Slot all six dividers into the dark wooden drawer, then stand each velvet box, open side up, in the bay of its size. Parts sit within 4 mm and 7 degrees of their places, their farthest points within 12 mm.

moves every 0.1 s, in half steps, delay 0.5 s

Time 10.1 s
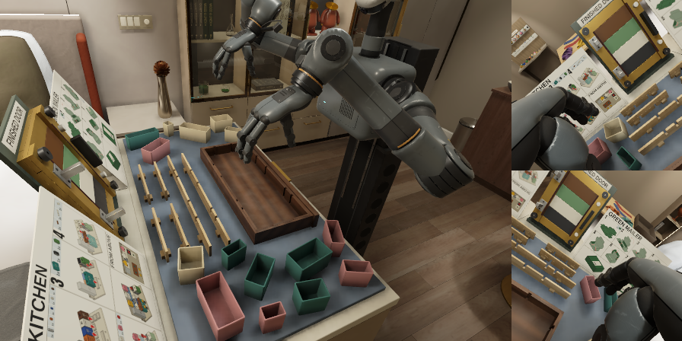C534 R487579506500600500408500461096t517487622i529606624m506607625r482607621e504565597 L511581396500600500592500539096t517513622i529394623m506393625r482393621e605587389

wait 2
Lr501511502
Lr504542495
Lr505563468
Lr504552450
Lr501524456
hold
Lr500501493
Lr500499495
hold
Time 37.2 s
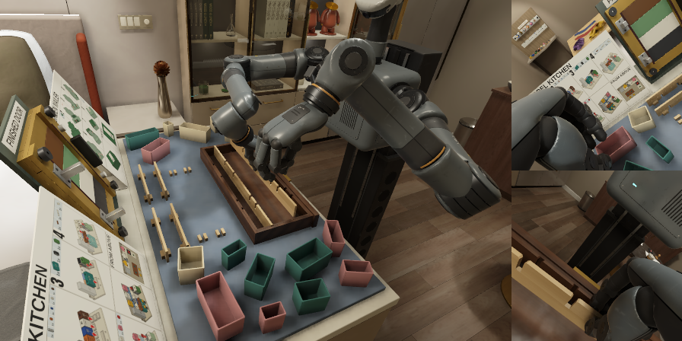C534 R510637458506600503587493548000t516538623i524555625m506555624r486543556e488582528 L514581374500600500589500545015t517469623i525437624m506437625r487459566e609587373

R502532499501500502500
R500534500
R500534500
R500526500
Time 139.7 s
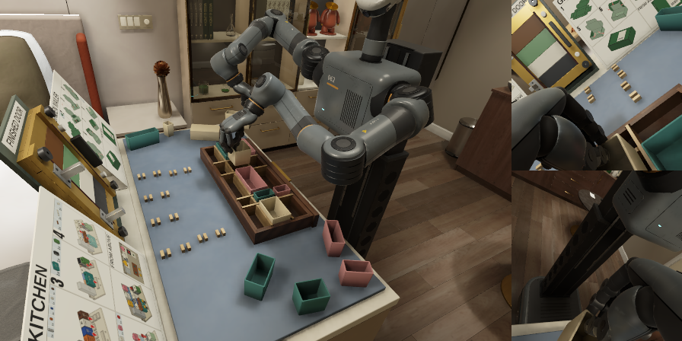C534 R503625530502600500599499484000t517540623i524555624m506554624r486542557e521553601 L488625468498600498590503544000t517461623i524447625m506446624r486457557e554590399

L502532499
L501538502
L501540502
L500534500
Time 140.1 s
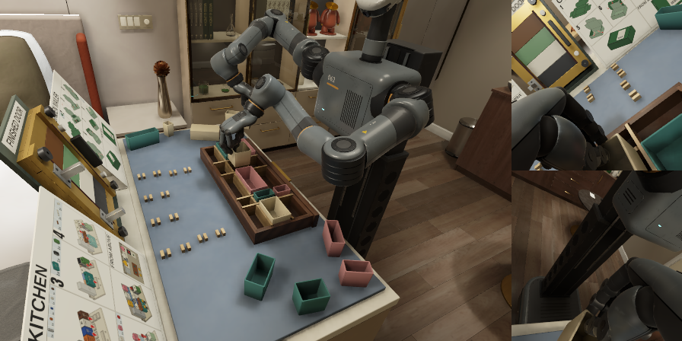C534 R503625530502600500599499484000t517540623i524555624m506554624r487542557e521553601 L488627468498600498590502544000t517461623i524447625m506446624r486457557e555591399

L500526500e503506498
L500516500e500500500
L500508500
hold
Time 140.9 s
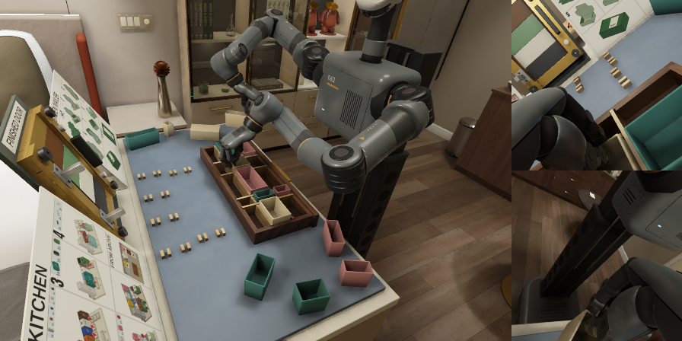C534 R503625530501600500599499484000t517540623i524555624m506554624r487542557e522553601 L488639468498600498590503544000t517461623i524447625m506446624r486457557e556596399

L500500500t501496498i500502499m500501499
L500498500t500501500i500500499m500499500
R499500498 L500492500t500501500i500499500m500499500
R494498487500506500500 L500474500t500501500i500498500m500498500
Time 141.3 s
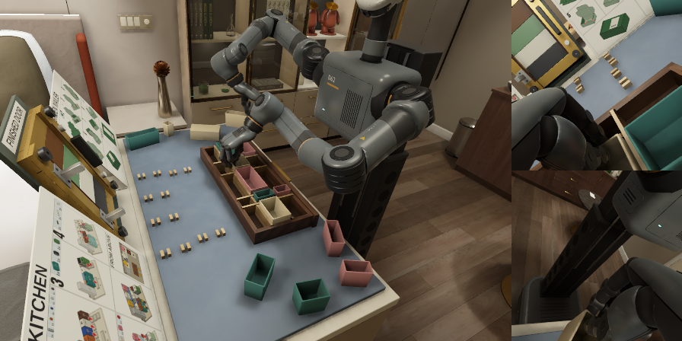C534 R503625530501600500599499484000t517540623i524555624m506554624r486542557e521553601 L488640468497600498590503544000t517461623i524447625m506446624r486457557e556596399

R487498472500512500500 L501458494i500499500m500499500
R478498452500522500500 L504458470500506500500t500503500i500497500m500497500
R472496436501528502500e463506475 L510472441500514500500t500506500i501492500m500493500r500501504
R467496426500532503500e461502469 L516484415500520500500t500505500r500501505
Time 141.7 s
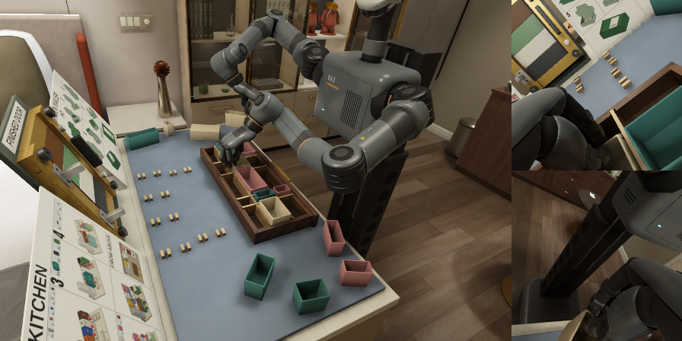C534 R503625530502600500599498484000t517540623i524555624m506554624r486542557e521553601 L488639468498600498590503544001t517463624i524446625m506445624r486457557e556596399

R465496420500536503500 L518492398500524500500r500501505
R465496420501536502500 L520498390500526500500r500501505e606470425
R463494421500536503500 L519500393500528500500r500501505
R463496421500536503500 L519500393502526499500r500501504
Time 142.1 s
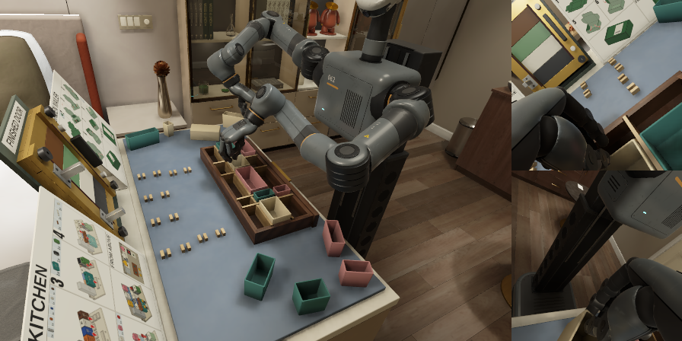C534 R499625523502600500596498472000t517540623i524555624m506554624r486542557e518554599 L488632464497600498591503541005t517465624i524444625m506443624r486457557e557593397

R463496421500536503500 L519498393502526499500
R462496419500538503500 L520500390500526500500
R462496419500538503500 L519500388500526500500
R465502424500534503500e471500456 L517500390500526500500e576450493
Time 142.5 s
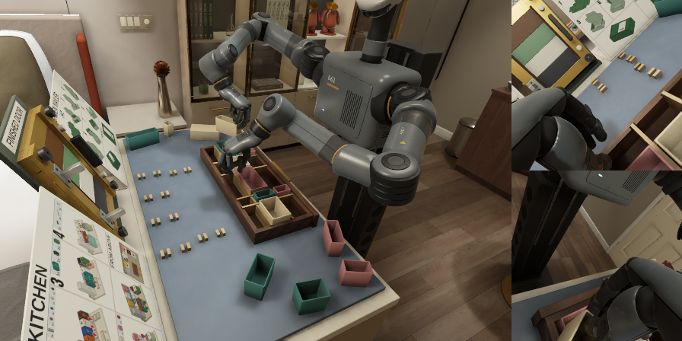C534 R492624505501600501586500449000t517540623i524555624m506554624r486542557e509556591 L492630442497600498597503523015t517469624i525437625m506437624r487459563e576588381

R468508434501530502500 L517500392501526502500e565450498
R476516453501522502500 L518500394501526502500
R486520473498514501500 L518500391500526500500
R494514487 L518498391497526500500
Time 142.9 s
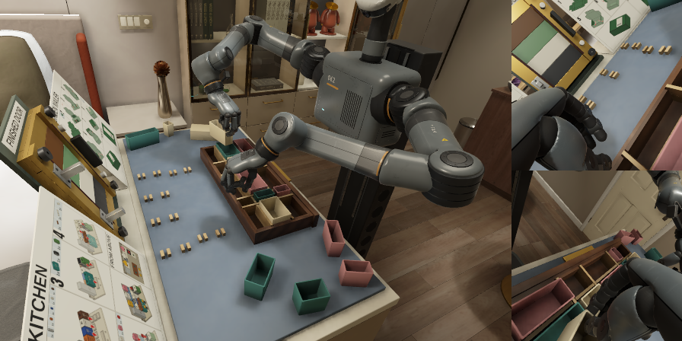C534 R484624488499600502569502427000t517540623i524555624m506554624r486542557e501558583 L497630419498600499600502504015t517469624i525437625m506437624r487460566e598580373

R499506498498502501500 L519500393497528500500
L517506400500526500500
L515512408500524500500
L512522435500518500500
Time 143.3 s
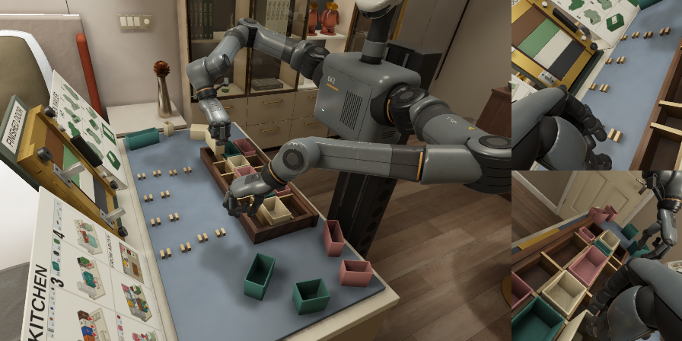C534 R478626476499600503554503416000t517540623i524555624m506554624r486542557e495559574 L501631396497600501599503484015t517469624i525437625m506437624r487460566e613571372

L507524465500510500500
L502516486
L502506499
hold
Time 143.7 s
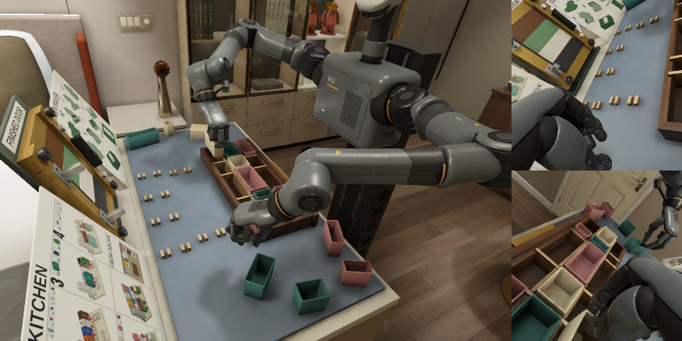C534 R477627475499600502552502415000t517540623i524555624m506554624r486542557e495560573 L505631373497600501594503466015t517469624i525437625m506437624r487460566e616569373

hold
R500512497503500500500 L500514500
R500526497506502501500 L500526500t500497500i500504500m500502501
R500534497e494502492 L500532500t500495500i499506500m500504501
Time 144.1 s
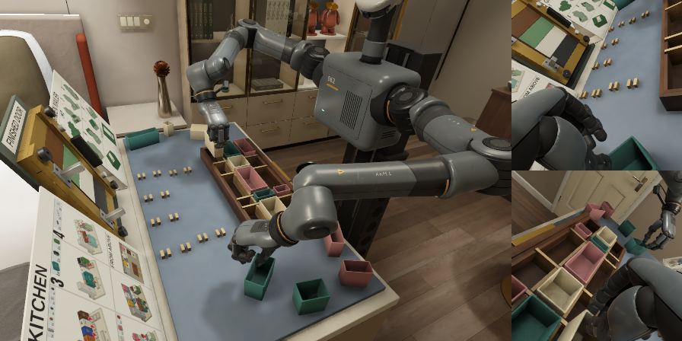C534 R477627475499600502552502415000t517540623i524555624m506554624r486542557e495560573 L506635366497600501592503460015t517469624i525437625m506437624r487460566e614572372

R500534500501500502500 L500528500i499506500m500505500
R501536502 L500518500t500495500i499506500m500506500
R501540502 L501506502t500496500i499506500m500506500
R500536500 Lt500496500i500505500m500505500
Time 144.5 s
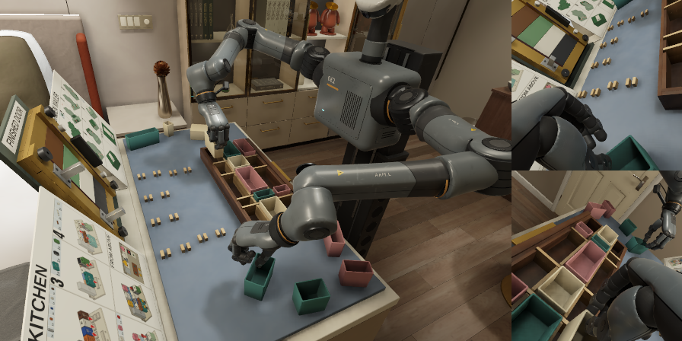C534 R477629475498600503552504415000t517540623i524555624m506554624r486542557e495560573 L506637366497600501592503460015t517469624i525437625m506437624r487460566e614572372

R500526500 Lt500499500i500503499m500501499
R500514500 Lt501493498i500505498m500502498r500500499
R500506500 L500498500t502487495i499507497m500505497r500500497
L500492500t502484494i499508497m500507497
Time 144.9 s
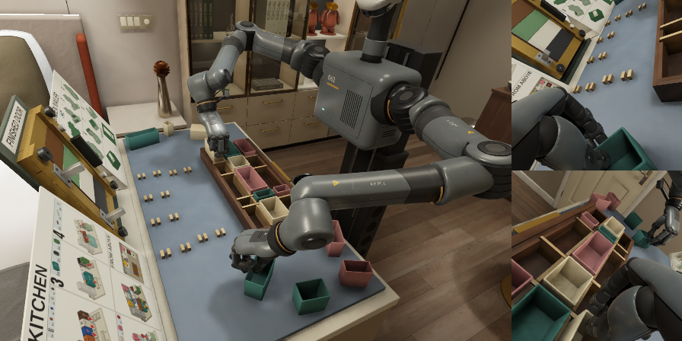C534 R477637475498600505552505414000t517540623i524555624m506554624r487542557e493562571 L506642366497600501592503460003t517463624i524444625m506443625r487460566e613574372

L498482501r500500497
L497466500i499509496m500507497r500500497
L499452498t502485494r500500497
L500444500r500500497
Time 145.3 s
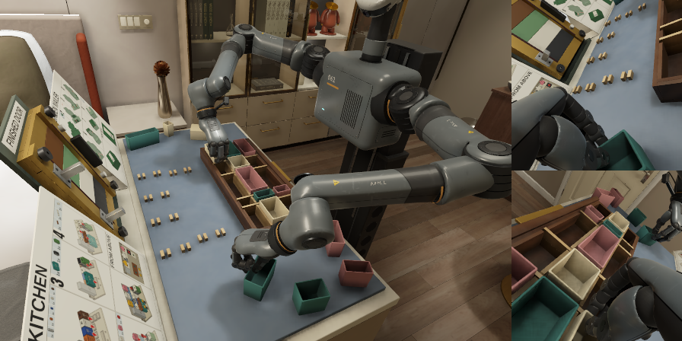C534 R478642475498600504552505414000t517540623i524554624m506553624r486542557e493564570 L506642366497600501592503460000t517462624i524447625m506446624r487460566e613574372

L500442500
L497450500i499509497r500499497
L497464500
L500482500
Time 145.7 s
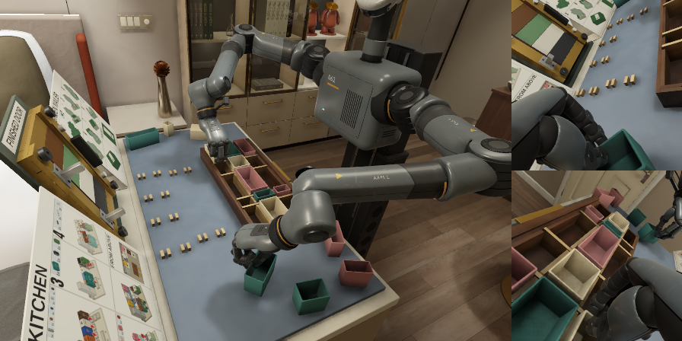C534 R478642475498600504552505414000t516539623i524554624m506553624r486542557e493564570 L506636366497600501592503460000t516461623i524447625m506447624r487460562e614572372

L500494500m500506497r500499499
hold
hold
hold
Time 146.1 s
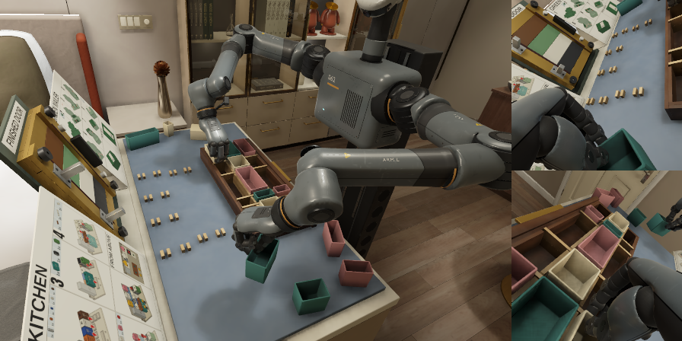C534 R478642475498600504552505414000t516539623i524554624m506553624r486542557e493564570 L506625366497600501592503460000t516461623i524447625m506447624r487459558e615569373

Rt501511496i500495499m500495498 L502500506500508500500
R500500500t500504499i500498500m500498500 L506500513500516500500
R500498500t500499500i500501500m500501500 L512500521500524500500
R500492500t500499500i500502500m500501500 L517500527500532500500e494496499
R500470500t500499500i500502500m500502500 L520498532502536499500
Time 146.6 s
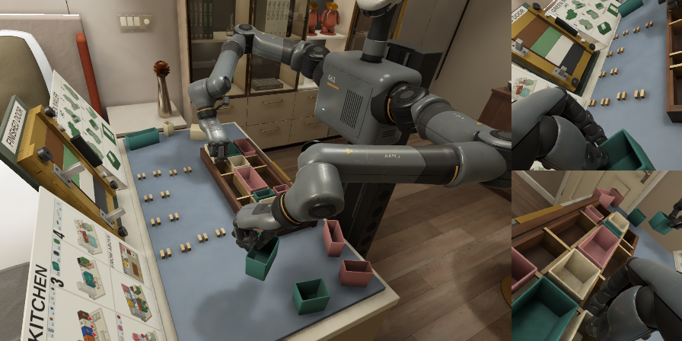C534 R478642475498600504552505414000t516539623i524554624m506553624r487542557e493564570 L506624366497600501592503460000t516461623i524447625m506447624r487458557e615568373

R501452502t500498500i500503500m500503500 L520498532502534499500
R501464502t500495500i501505500m500507500r500499501e503506508 L512498521500522500500
Rr500499505e500536510
Rr500499505e499554513
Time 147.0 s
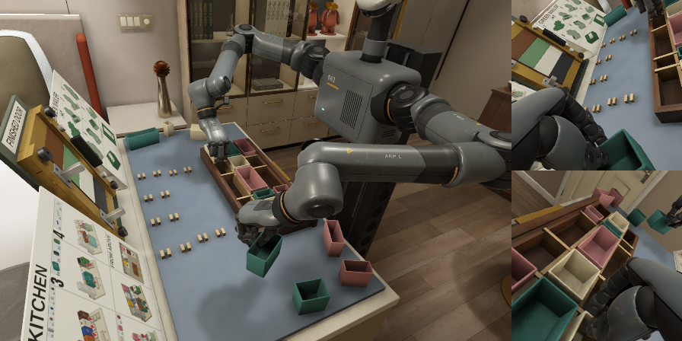C534 R478641475498600504552505414001t516537624i524555625m506554625r487542557e493564570 L508624369497600501585503448000t516461623i524447625m506447624r487458557e615568373

R500502500r500499506e501554512
Rr500499505e501554509
Re502560503 Le500504500
Rr500500502e504562502
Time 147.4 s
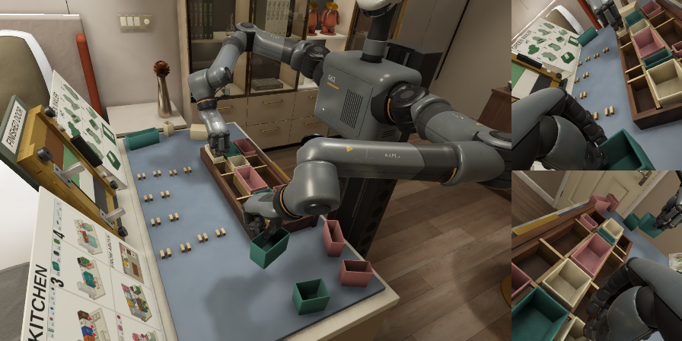C534 R478634475498600504551505414009t516534624i525559624m506559625r487542558e494563572 L511624375497600501573503432000t516461623i524447625m506447624r487458557e614568373

R500500500r500500501e505564497
Re507570493
Re509572489
R500496503498498501500t501499500i500502500m500501500e510560490 L503500505500504500500
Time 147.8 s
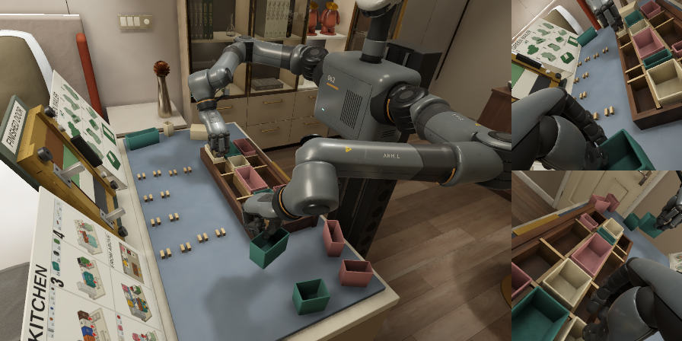C534 R477634475498600504551505414013t516532624i525561625m506562625r487540565e494574574 L511624375498600502573503432000t516461623i524447625m506447624r487458557e614569373

R500478514498492504500e510528503 L512498516500518500500
R502466530494486509500 L518498529500532500500
R503472552490480514500 L520498535500540500500
R500486566488474518500 L521500537499540498500
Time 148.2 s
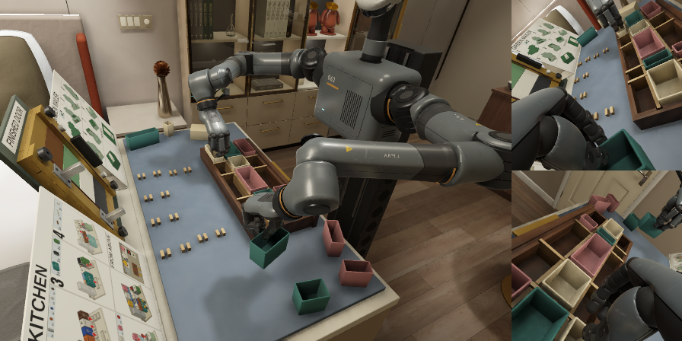C534 R477634475498600504551505414013t516532624i525561625m506562625r487540566e495588574 L511624374498600502573503432000t516461623i524447625m506447624r487458557e614569373

R499496572487472519500 L521500537499540498500
R498500573484472519500 L520498535502540499500
R497502571484472516500 L520498535502538499500e484502499
R498502570483472514500 L522498534500538500500e487500499
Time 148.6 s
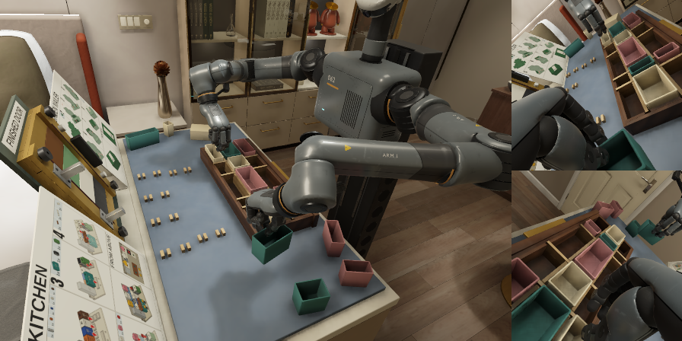C534 R477630479493600501557504418015t517531624i525563625m506563625r487540566e497595575 L514623378498600502561503421000t516461623i524447625m506447624r487458557e614569373

R498502573482472516500 L522500534500540500500m500505498r500499499e486500500
R497502571480472514500e554478548 L520500535502538499500
R495502572482470513500e552480542 L520498535502538499500e483508500
R495502572482470513500e550488536 L520498535500540500500e483510500
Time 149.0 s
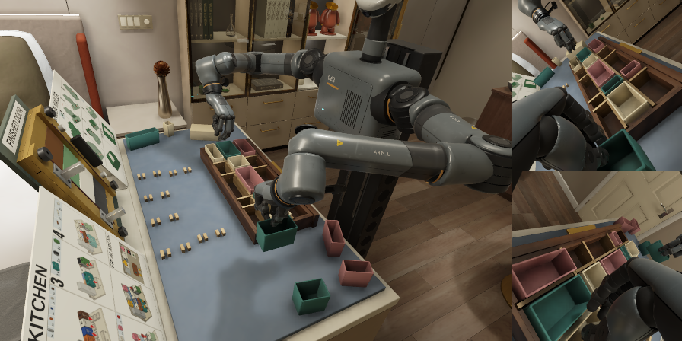C534 R476628492481598489570505429015t517531624i525563625m506563625r487540566e506591590 L517623385499600502538502408000t516461623i524447625m506447624r487458557e611571372

R497504571481472511500e548510530 L522502534499540498500
R494502571478472511500e543520523 L520496535500538500500
R493504573477472509500e539530517 L521498537500538500500
R492502572479472508500e529534509 L520498535500538500500
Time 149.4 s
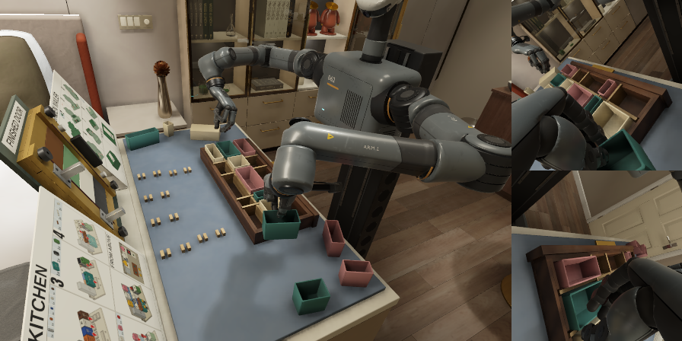C534 R475628509474591468584505446015t517531624i525563625m506563625r487540566e517586602 L522623394500600503507503400000t516461623i524447625m506447624r486457556e609570372

R492502572477470506500e520532503 L520500535500538497500
R493504569479470505500e513526501 L520500535500538497500
R491506570478472503500e507514500 L519498533500540500500
R492508572477472502500e500512497 L522498534500540500500
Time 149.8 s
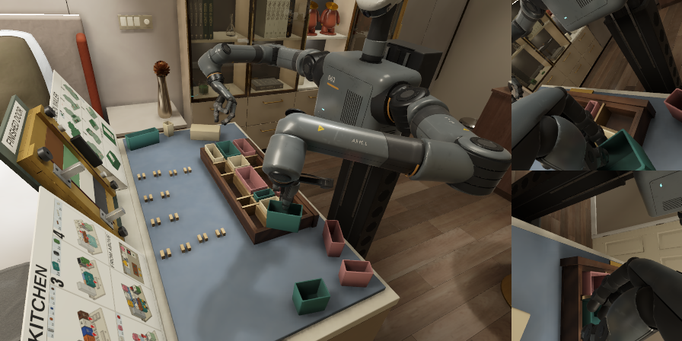C534 R475629524476583449593506465015t517531624i525563625m506563625r487540566e528586609 L527623401500600502478502403000t516461623i524447625m506446624r486457556e605572372

R492516572477472502500e493514493 L523500535500538500500
R492530565478474501500 L522500534500538500500
R493558539487482499500 L520498535500540500500
R496578515 L519500533502538499500
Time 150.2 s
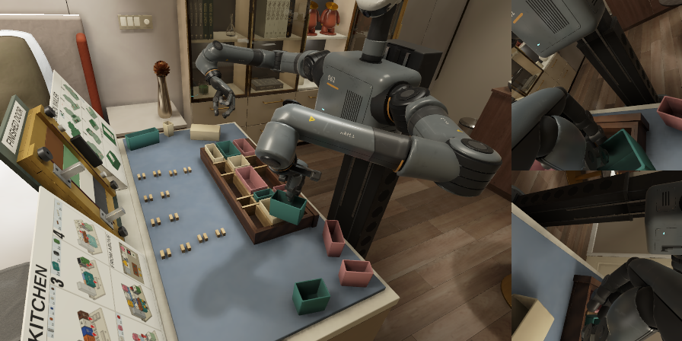C534 R474629539485572432599506485015t517531624i525563625m506563625r487540566e533593610 L531623409501600502450502413000t516461623i524447625m506446624r486457556e602573373

R498568501500498500500 L518504532502536499500
R500544500e498514494 L518508529500534500500e479496505
R502520499 L516514523500524500500e485492503
R500506500 L510516515500514500500e490492500
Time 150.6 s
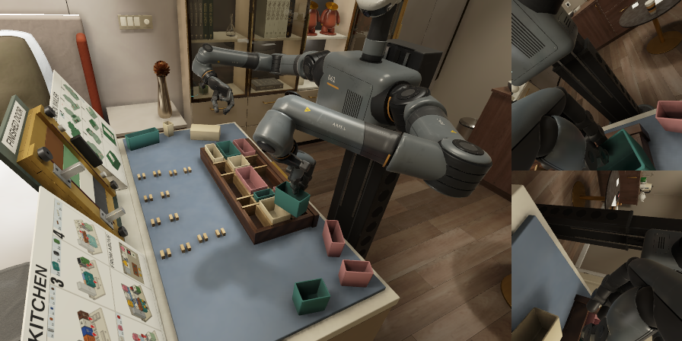C534 R473633553499559419600506502015t517531624i525563625m506563625r487540566e533596609 L536623416502600501427502431000t516461623i524447625m506446624r486457556e598575373

hold
L500502500500502500500
hold
hold
